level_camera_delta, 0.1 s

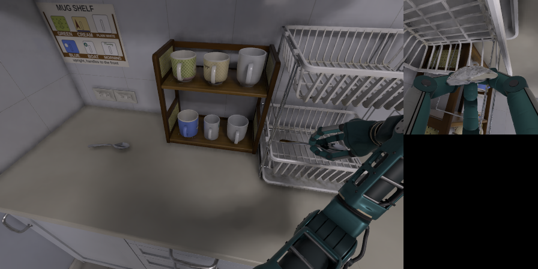R 342 386 395, -46 73 51, -83 -14 -54, 4, tips 0 -11 152, 10 6 152, -6 4 151. Base. Head -1 41. Camera 573, 0 66 75, 100 0 0

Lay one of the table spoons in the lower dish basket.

R514520551503511508496t501511494i488488491m505499498 B500500500
